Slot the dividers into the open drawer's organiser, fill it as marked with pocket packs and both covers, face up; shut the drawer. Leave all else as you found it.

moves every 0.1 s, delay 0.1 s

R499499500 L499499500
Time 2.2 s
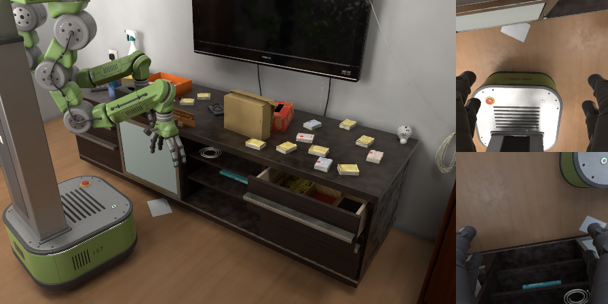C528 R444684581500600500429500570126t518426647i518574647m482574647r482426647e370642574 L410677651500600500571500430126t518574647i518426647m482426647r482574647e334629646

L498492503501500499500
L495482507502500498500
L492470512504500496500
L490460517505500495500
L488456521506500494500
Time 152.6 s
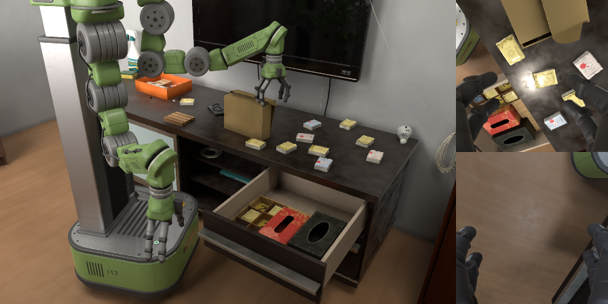C528 R460684461500600500523500597126t518426647i518574647m482574647r482426647e419646521 L546641634501600496592500540082t518549647i518451647m482451647r482549647e472604628

L497490563500507500500e506492523
L494493563500506499500e504495523
L489497563501505500500
L484500562502504500500
L479505560503503500500
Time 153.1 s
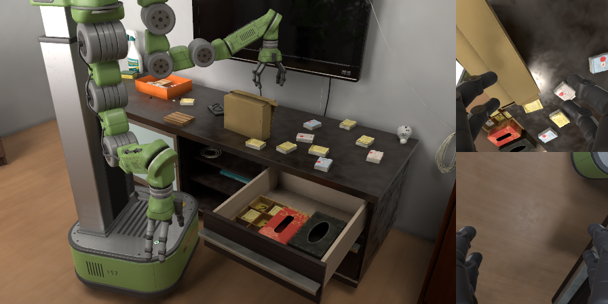C528 R460684461500600500523500597126t518426647i518574647m482574647r482426647e419646521 L543638665501600496595501531082t518549647i518451647m482451647r482549647e474600641

L475508558503503500500
L469512554503503501500
L464514550503503501500
L459516546502505500500
L455516542502506500500e481515510
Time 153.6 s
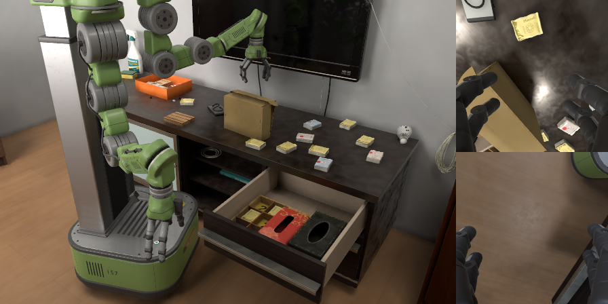C528 R460684461500600500523500597126t518426647i518574647m482574647r482426647e419646521 L527644695500600499597500525082t518549647i518451647m482451647r482549647e467603650

L451517537501506500500
L448518534501506500500
L447519531501506501500
L447520529500506501500
L447520529500506500500
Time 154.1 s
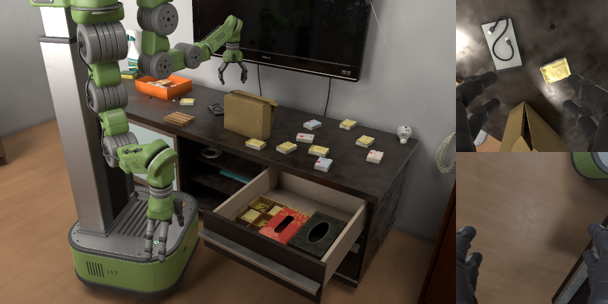C528 R460684461500600500523500597126t518426647i518574647m482574647r482426647e419647521 L500655714500600500599500513082t518549647i518451647m482451647r482549647e456609653

L446520529501506500500
L446519528501506501500
L446519528500506501500
L446520529500506500500
L447519529501506500500
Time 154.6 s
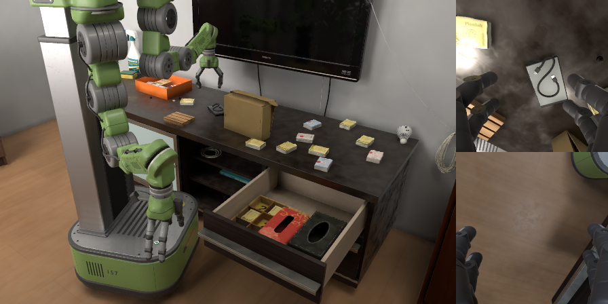C528 R460684461500600500523500597126t518426647i518574647m482574647r482426647e419647521 L471666730500600499600500502082t518549647i518451647m482451647r482549647e447612659

L451518526501506501500
L457515523501505501500
L466511518501503500500
L477508512501502500500
L488504506
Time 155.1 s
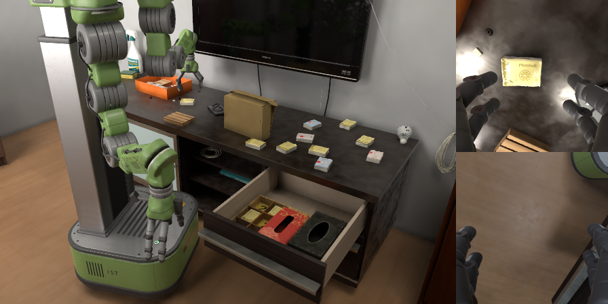C528 R460684461500600500523500597126t518426647i518574647m482574647r482426647e419647521 L448674743501600499600499493082t518549647i518451647m482451647r482549647e440613667

hold
L500499500
hold
L500499500
hold
L500505499
